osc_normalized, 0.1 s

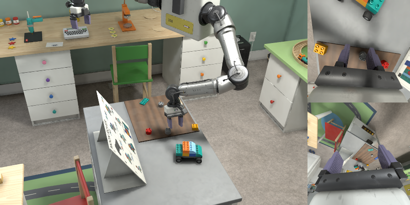R 526 -347 438, 6 10 -99, -97 -22 -8, 94. L 484 338 87, 18 31 -93, 87 -49 0, 45. Base. Camera 1530 1174 1206, -58 -55 -59, -69 72 1

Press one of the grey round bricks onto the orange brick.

[0.000, 0.000, 0.000, 0.000, 0.000, 0.000, -1.00, -0.013, -0.051, -0.008, 0.027, -0.018, -0.102, 0.03, 0.000, 0.000, 0.000]
